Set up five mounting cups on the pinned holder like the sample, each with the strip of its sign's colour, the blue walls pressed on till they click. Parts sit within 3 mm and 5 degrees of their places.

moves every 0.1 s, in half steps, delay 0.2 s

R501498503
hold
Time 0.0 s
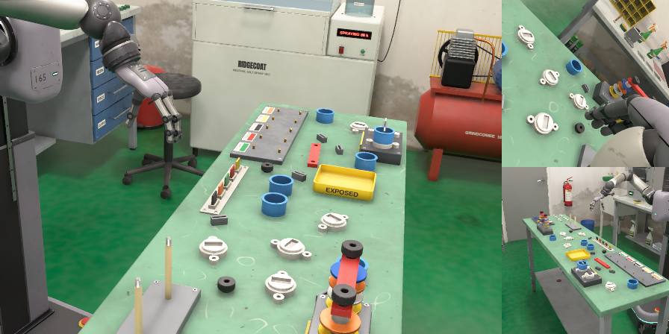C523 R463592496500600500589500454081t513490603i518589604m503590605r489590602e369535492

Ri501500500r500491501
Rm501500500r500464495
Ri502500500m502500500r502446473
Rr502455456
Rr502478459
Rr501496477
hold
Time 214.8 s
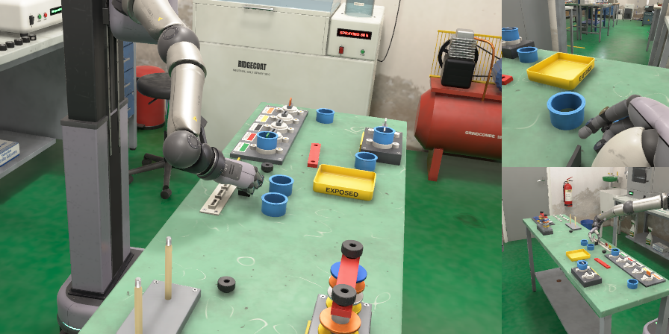C523 R505634540517568571597501476023t513514604i513564605m505536562r492534555e466574578

R497472505482512504500
hold
hold
hold
hold
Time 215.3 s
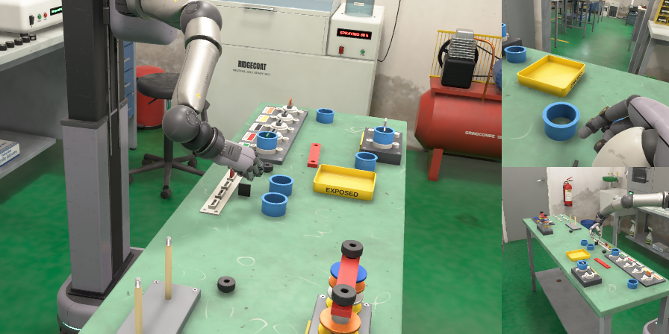C523 R505629540521577561595500468023t513514604i513564605m505536562r492534555e477561583

hold
Rt500498500i500503500m500500502
Rt500491501i502510501m499502515
Rt500483501i504517501m499514533
Rt500479499i506521499m499541540
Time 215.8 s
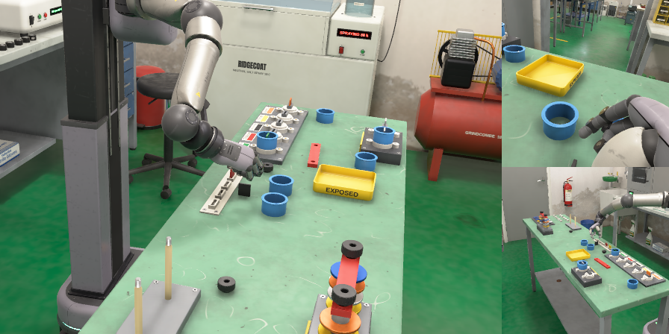C523 R505629540521577561595500467025t513514604i513566605m505536563r492534555e477561583

Rt500483498i506515498m501551529
Ri504508498m501538511
Rm501521501
Rm500508499
hold
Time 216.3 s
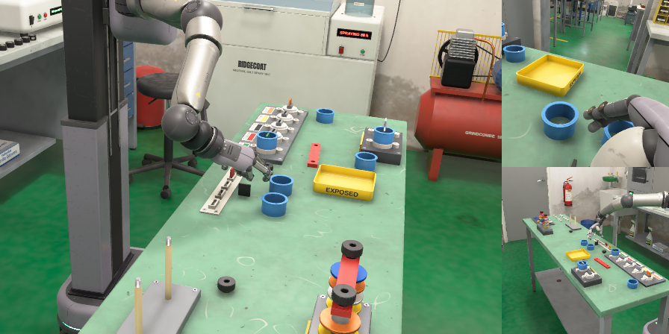C523 R505629540521577561595500467081t513491604i520588605m505584606r492534555e477561583

hold
Re491490491
Re474472480
Re460454473
Re451452468
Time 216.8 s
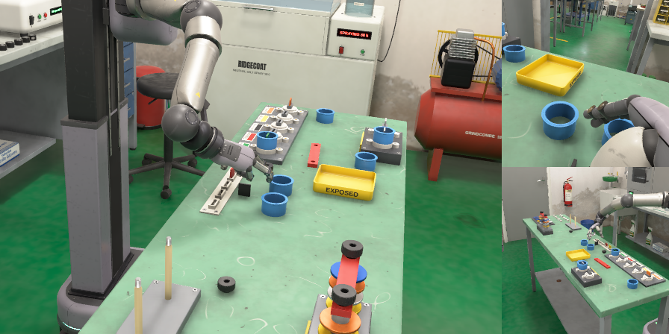C523 R505629540521577561595500467081t513490603i520589604m505590605r492534555e477561583

Re440454464
R500498504e437462465
Re430468466
Re429478468
R501496503t500508501i500496501m500496500e429484472
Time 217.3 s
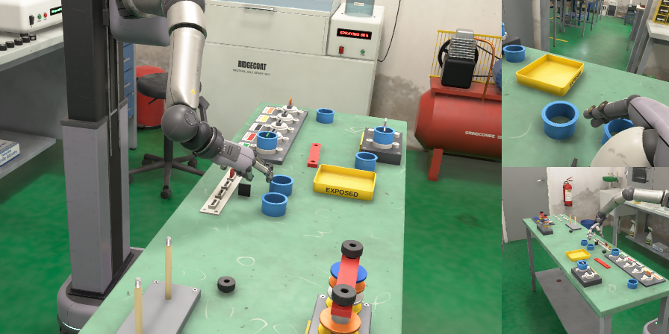C523 R505629540521577561594500467081t513490603i520589604m505590605r492534555e468552577

R501490503495510504500t500516501i500488501m500488500e448470482
R501484503493520510500i500487501m500488500e470450498
R500476504492532516500t500512500i500489500m500488500
R499472506489542521500t500512500i500490500m500488500
R498468508487552525500t500514500i500490500m500488500
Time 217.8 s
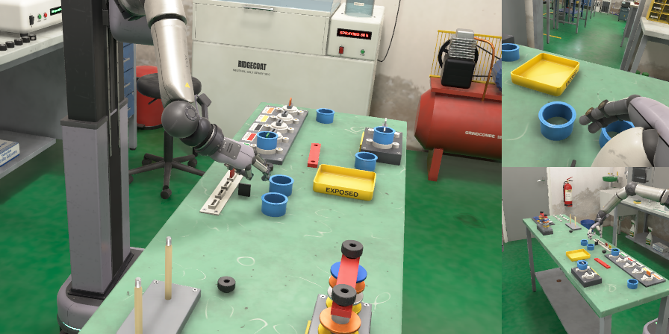C523 R505628540522578558592502462061t513504605i520577606m505579605r492534555e456545573

R496466507484560528500t500515500i500489500m500488500
R495466506482564531500t500512500i500489500m500488500
R495466506483568534500t500509500i500488500m500488500e522412561
R495468506482572536500t500503500i500494500m500489500
R496470507482574536500t500503500i500493500m500495500
